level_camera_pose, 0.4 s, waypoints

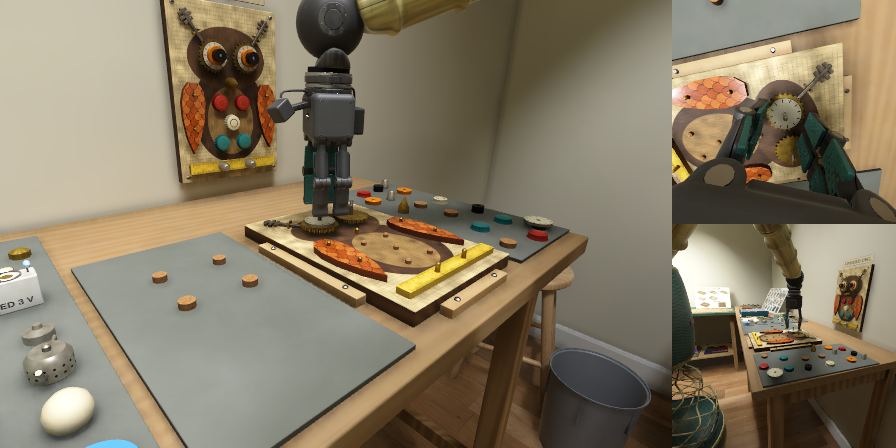R -11 158 550, 0 100 1, -27 -1 96, 50. Camera 1008, 1 34 94, 100 -3 0
R497539387500600501473499596050

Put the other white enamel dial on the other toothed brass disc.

R536533396500600500497500600055
